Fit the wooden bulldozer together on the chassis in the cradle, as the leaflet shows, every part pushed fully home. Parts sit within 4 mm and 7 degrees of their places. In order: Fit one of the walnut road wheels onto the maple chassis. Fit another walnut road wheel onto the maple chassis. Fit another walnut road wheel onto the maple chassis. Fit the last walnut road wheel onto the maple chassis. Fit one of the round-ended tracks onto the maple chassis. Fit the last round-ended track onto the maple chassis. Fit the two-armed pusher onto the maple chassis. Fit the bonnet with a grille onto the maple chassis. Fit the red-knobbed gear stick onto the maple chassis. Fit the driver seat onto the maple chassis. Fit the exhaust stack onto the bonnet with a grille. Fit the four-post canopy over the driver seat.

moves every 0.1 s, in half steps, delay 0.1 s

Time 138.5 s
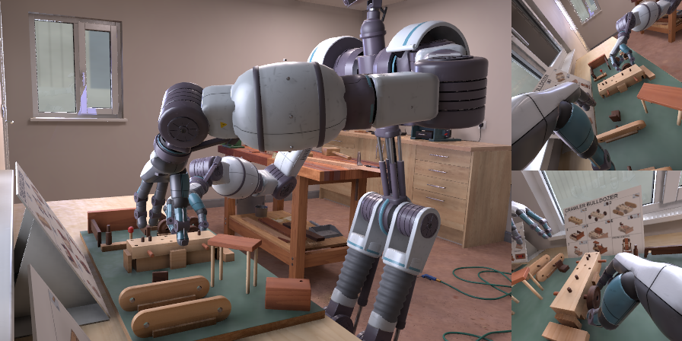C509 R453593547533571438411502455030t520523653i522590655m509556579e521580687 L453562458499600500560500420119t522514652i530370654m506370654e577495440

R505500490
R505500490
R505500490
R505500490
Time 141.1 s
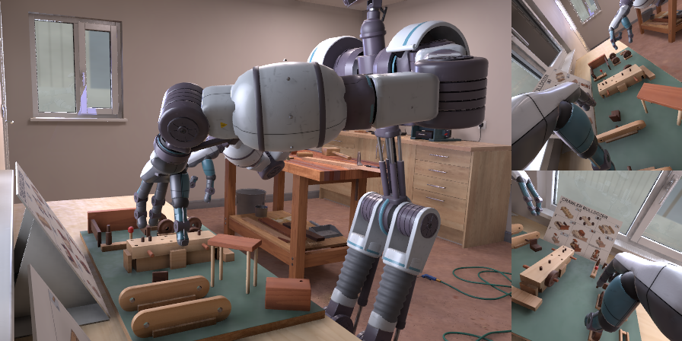C509 R451574582497598480411488456043t521515653i522601655m509554592e510564707 L453562458499600500560501420119t522514652i530370654m506370654e577495440

R499550547522502514500
R498542520
R497526505
hold
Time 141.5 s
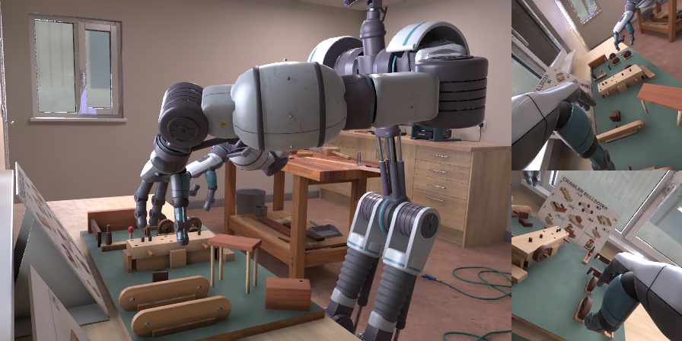C509 R450584591488599493412486455043t521515653i522601655m509554593e514561714 L453562458499600500560500420119t521514652i530370654m506370654e577495440

hold
hold
Re486482509
Re465460520
Re453448524
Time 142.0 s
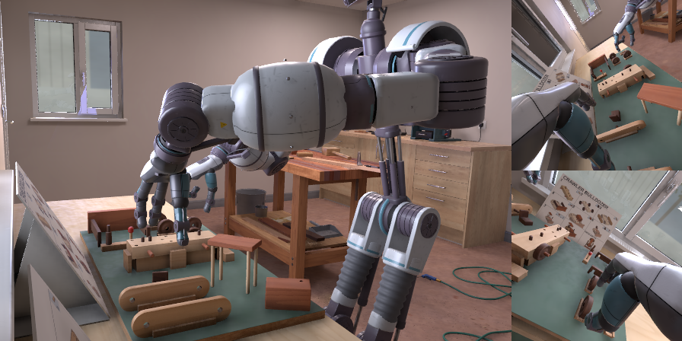C509 R451584591488599493412486455043t521515653i522601655m509554593e513559715 L453562458499600500560500420119t522514652i530370654m506370654e577495440

R500502500500500500500e453446522
R499498498e454444520
Re457444516
Re461446515
